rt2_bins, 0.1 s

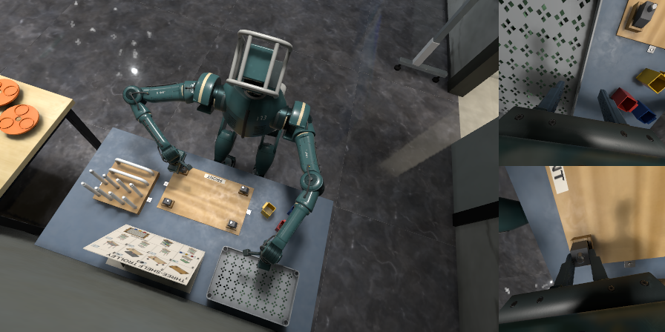R 308 -272 685, -13 7 -99, 99 1 -13, 27. L 624 254 801, -1 -1 -100, -100 0 1, 64. Base. Camera 763 111 1949, -42 -3 -91, -30 95 10

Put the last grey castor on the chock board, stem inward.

0 129 127 128 128 128 128 255 128 128 128 128 128 128 107 128 128 128
